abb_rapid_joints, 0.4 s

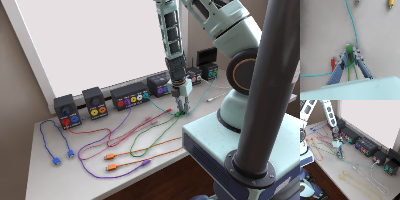R joints -23 39 -25 134 18 4 50, 394 -66 804, 11 -23 -97, -90 -44 1, 20. Torso joints 367. Base. Camera -208 390 1303, 79 -36 -50, -46 -88 -10
MoveAbsJ [-22.8,39.1,-24.8,134.0,17.7,4.5,50.1], vmax, fine, tool0;
g_MoveTo 19.6;
Set_torso [366.6];
Set_base [0.0,0.0,0.0];

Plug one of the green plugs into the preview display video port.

MoveAbsJ [-22.6,39.3,-24.6,133.9,17.8,4.6,50.1], vmax, fine, tool0;
g_MoveTo 0.0;
Set_base [0.1,0.0,0.0];
